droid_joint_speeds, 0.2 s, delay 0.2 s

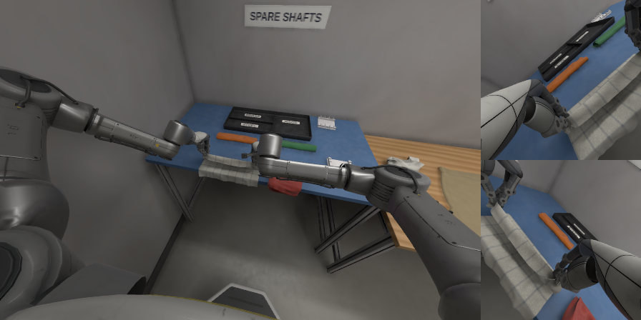R joints 64 27 -78 100 28 -71 76, 658 54 81, 5 0 -100, 95 31 4, 0, tips 20 58 129, 27 61 136, 5 57 135, -11 53 132. L joints 83 70 -119 108 20 -29 98, 668 309 83, 5 0 -100, -98 17 -5, 0, tips 17 -43 134, 26 -53 136, 5 -52 136, -11 -51 132. Torso joints 834. Base. Head 12 46. Camera 136 19 634, 68 14 -72, 21 -98 0

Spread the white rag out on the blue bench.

[-0.10, -0.02, -0.07, 0.02, -0.14, 0.00, 0.08, 1.00, 0.000, 0.000, 0.000, 0.000, 0.000, 0.000, 0.000, 0.000, 0.000, 0.000, 0.000, 0.000, -0.18, 0.00, 0.08, 0.02, -0.16, -0.04, 0.07, 1.00, 0.000, 0.000, 0.000, 0.000, 0.000, 0.000, 0.000, 0.000, 0.000, 0.000, 0.000, 0.000, 0.001, 0.000, 0.000, 0.00, 0.00, 0.00]
